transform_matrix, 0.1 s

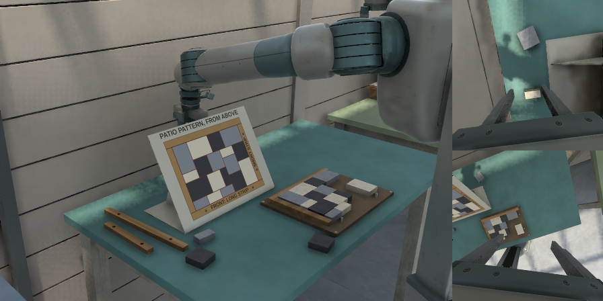R 498 -157 1358, 0 0 -100, 0 -100 0, 128. L 742 410 978, 2 1 -100, -89 -46 -2, 73. Base. Camera -787 847 1628, 87 -32 -38, -35 -94 1
right matrix: 1.000 0.000 -0.003 0.498 0.000 -1.000 0.000 -0.157 -0.003 0.000 -1.000 1.358; gripper: 0.128
left matrix: 0.460 -0.888 0.015 0.742 -0.888 -0.460 0.009 0.410 -0.001 -0.018 -1.000 0.978; gripper: 0.073
base: 0.000 0.000 0.000

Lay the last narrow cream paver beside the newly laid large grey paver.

right matrix: 1.000 0.000 -0.003 0.498 0.000 -1.000 -0.001 -0.157 -0.003 0.001 -1.000 1.358
left matrix: 0.467 -0.884 0.004 0.716 -0.884 -0.467 0.005 0.439 -0.003 -0.006 -1.000 0.950
